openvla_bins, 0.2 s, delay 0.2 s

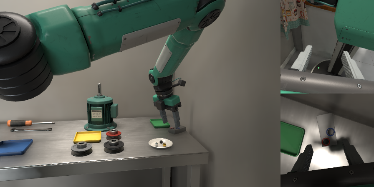R 128 119 924, 24 91 34, 61 13 -78, 62. L -346 -34 597, 28 51 -81, -95 5 -30, 62. Camera 327, 0 -98 -18

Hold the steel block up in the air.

130 129 129 130 128 126 143 128 128 128 128 128 128 145
